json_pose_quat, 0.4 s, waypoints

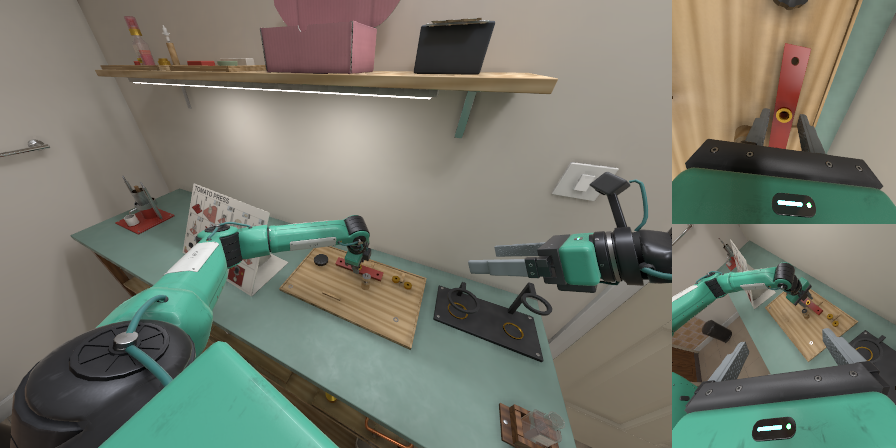R 510 -16 385, 13 81 -58, 91 -33 -25, 110. L 661 309 48, 26 4 -96, 96 13 27, 42. Base. Camera 129 50 659, 67 46 -58, 56 -83 0
{"right": {"position": [0.510, -0.016, 0.385], "rotation": [0.349, -0.757, -0.463, -0.300], "gripper": 0.110}, "left": {"position": [0.661, 0.309, 0.048], "rotation": [0.088, 0.652, 0.746, 0.101], "gripper": 0.042}, "base": [0.000, 0.000, 0.000]}

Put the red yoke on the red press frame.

{"left": {"position": [0.666, 0.310, 0.032], "rotation": [0.089, 0.652, 0.746, 0.101]}}
